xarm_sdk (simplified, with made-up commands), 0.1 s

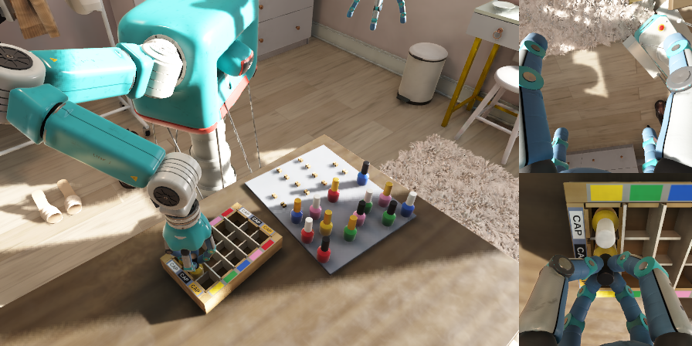R 252 -563 76, 0 0 -100, 94 33 0, 10, tips 0 -12 122, 12 0 123, 0 12 122, -12 0 123. L 476 194 302, 0 0 -100, 0 -100 0, 126, tips 0 73 123, 73 0 123, 0 -73 123, -73 0 123. Base. Camera 518 -907 692, -25 69 -68, 94 33 -1
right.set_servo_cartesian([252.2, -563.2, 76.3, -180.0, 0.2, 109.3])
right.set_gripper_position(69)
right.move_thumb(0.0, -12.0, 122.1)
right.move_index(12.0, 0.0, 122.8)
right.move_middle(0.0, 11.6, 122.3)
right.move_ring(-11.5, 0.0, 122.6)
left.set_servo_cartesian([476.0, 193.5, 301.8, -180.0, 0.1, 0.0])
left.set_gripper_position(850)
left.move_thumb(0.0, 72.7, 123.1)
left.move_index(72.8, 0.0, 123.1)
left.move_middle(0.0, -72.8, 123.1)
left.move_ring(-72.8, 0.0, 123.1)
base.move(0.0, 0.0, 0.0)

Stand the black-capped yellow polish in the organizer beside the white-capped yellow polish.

right.set_servo_cartesian([251.9, -563.5, 72.1, -180.0, 0.2, 109.3])
right.set_gripper_position(0)
right.move_thumb(0.0, 2.2, 114.2)
right.move_index(-10.0, -1.0, 109.8)
right.move_middle(0.0, -9.0, 109.5)
right.move_ring(9.5, -1.0, 109.6)
left.set_servo_cartesian([475.9, 193.6, 301.8, -180.0, 0.1, 0.0])
